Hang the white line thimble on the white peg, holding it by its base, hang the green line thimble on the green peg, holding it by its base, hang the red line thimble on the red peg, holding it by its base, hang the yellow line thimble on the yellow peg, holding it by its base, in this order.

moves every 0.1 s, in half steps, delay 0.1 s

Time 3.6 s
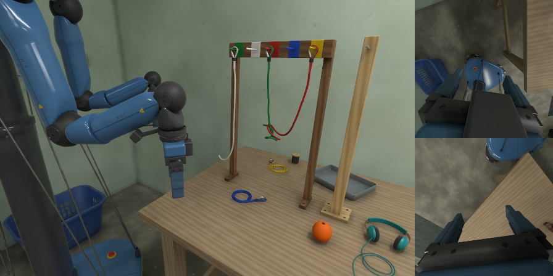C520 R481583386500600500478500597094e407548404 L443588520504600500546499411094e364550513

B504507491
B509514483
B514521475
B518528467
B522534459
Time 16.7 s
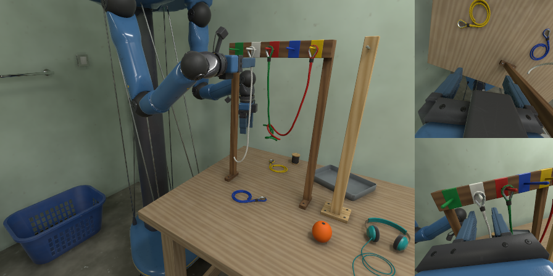C520 R536509455574500567567500426036e444546468 L547588514503600497457499410094e493550572

R549500443
R554500461501500502500
R537500478
R518500491
hold
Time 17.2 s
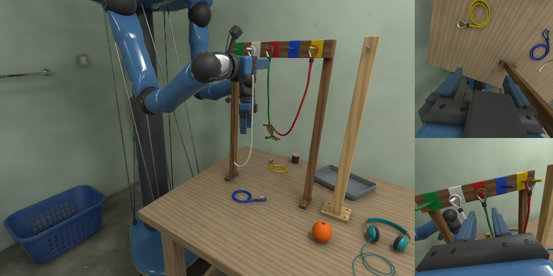C520 R546509446574500568568500426036e451541460 L547588513502600498457499410094e493550572

hold
hold
hold
hold
hold
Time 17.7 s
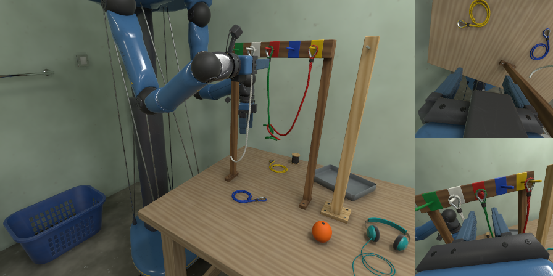C520 R545509446574500567567500426036e452541460 L547588513503600498457499410094e493550572

hold
hold
hold
hold
hold
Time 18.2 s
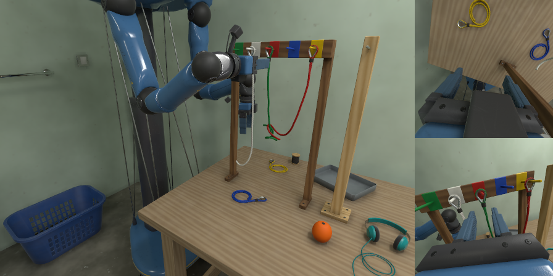C520 R545509446574500567567500426036e452541460 L547588514503600498457499410094e493550572

hold
hold
hold
hold
R511498511
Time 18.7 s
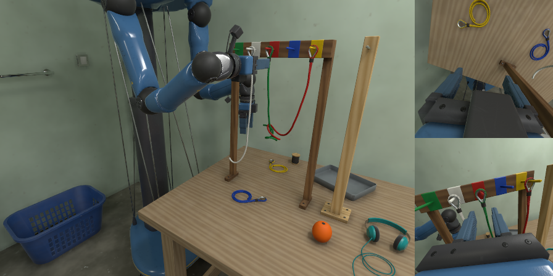C520 R546509446574500567567500426036e452541460 L547588514503600498457499410094e493550572

R522498519
R529500527
R533500530
R528500524
R520500518499500498464
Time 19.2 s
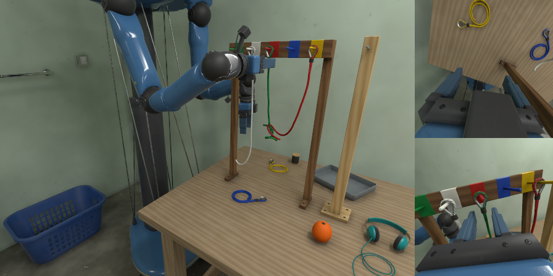C520 R552509452574500567567500426036e454541461 L547588514503600498457499410094e493550572

R513500512
R507498508
R503498503
hold
hold
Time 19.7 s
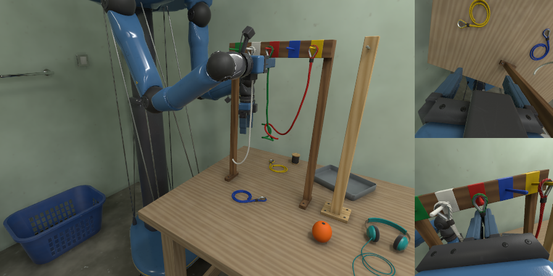C520 R555509454574500567567500426010e455541462 L547588513503600498457499410094e493550572

hold
hold
hold
hold
hold
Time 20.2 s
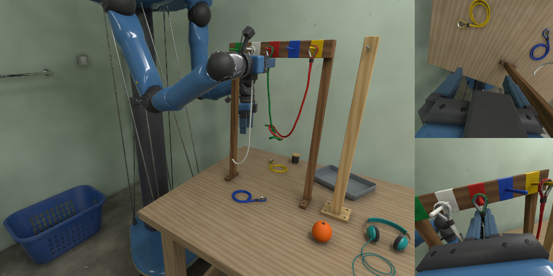C520 R555509454574500567567500426010e455541462 L547588514503600498457499410094e493550572

R498498501
hold
hold
hold
hold
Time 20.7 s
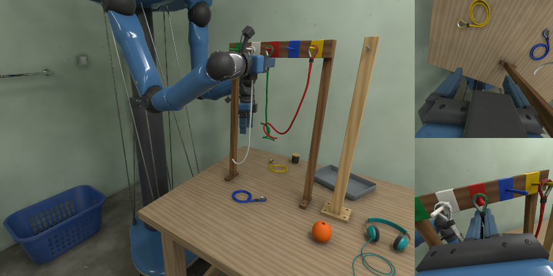C520 R555509454574500567567500426010e455541462 L547588514503600498457499410094e493550572

R498494494
R492490490
R483490478
R472492466
R466496459
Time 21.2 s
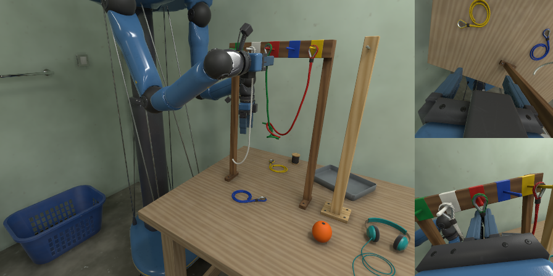C520 R552507451574500567567500426010e455540461 L547588514503600497457499410094e493550572

R461496463
R446496492
R428498525
R421498551500498500500
R419498562
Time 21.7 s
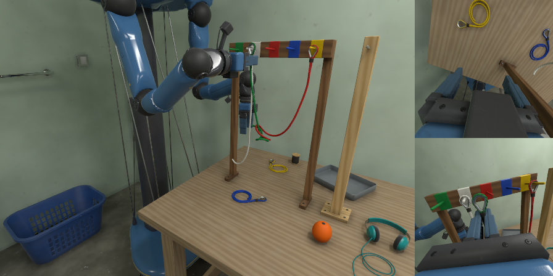C520 R535507450574500567567500426010e445544464 L547588513503600498457499410094e493550572

R423498561
R433500555
R461500544
R487502535
R501502519
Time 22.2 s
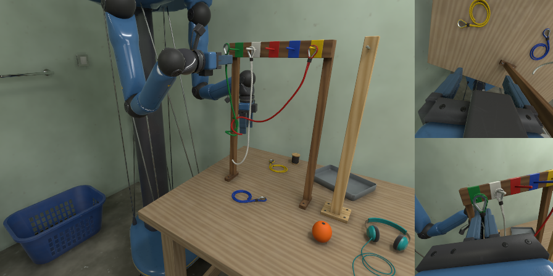C520 R521507464574500568568500426010e434549477 L547588514503600498457499410094e493550572

hold
hold
hold
R498498501
hold
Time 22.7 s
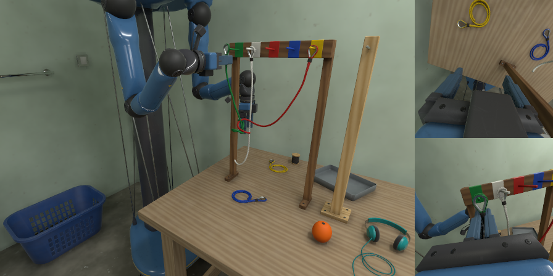C520 R521507464573500568568500427010e434549477 L547588513503600498457499410094e493550572

hold
hold
hold
hold
hold
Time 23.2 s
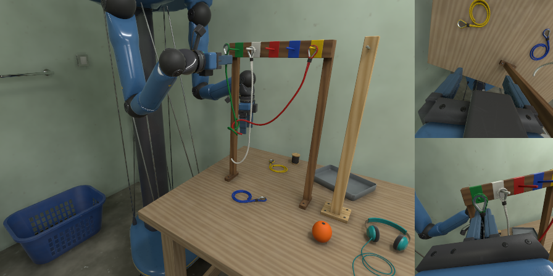C520 R521507464573500568568500427010e434549477 L547588514503600498457499410094e493550572

hold
hold
hold
hold
R508500510
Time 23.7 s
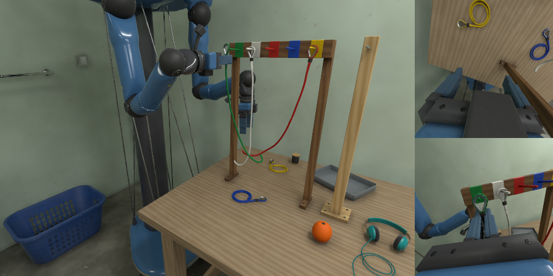C520 R521507464573500568568500427010e434549477 L547588514503600498457499410094e493550572

R514502520
R517504523
R517504523
R520502525
R521502528
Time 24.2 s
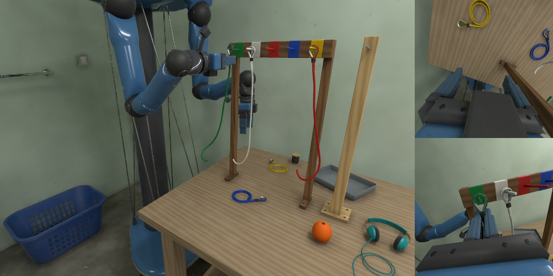C520 R525508470573500568568500427010e434549479 L547588514503600498457499410094e493550572

R518502525
R513502518
R509504512
R505506507500500500526
R501506502
